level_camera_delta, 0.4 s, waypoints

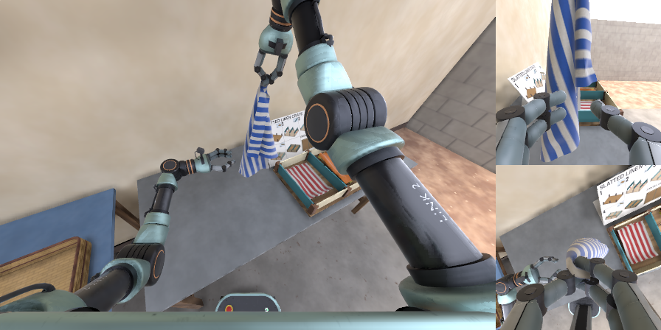R 59 215 563, -14 96 24, 99 12 9, 0, tips 0 0 142, 12 4 147, -12 -3 145. L -77 512 498, 92 9 37, 37 0 -93, 29, tips 0 24 145, 12 -23 146, -12 -23 147. Base. Head 0 48. Camera 852, 0 74 67, 100 0 0

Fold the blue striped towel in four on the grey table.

R500499500500500499500t500522485i500475486m500484489 L499501500500500500499t500501500i500500500m500500500 B500500500
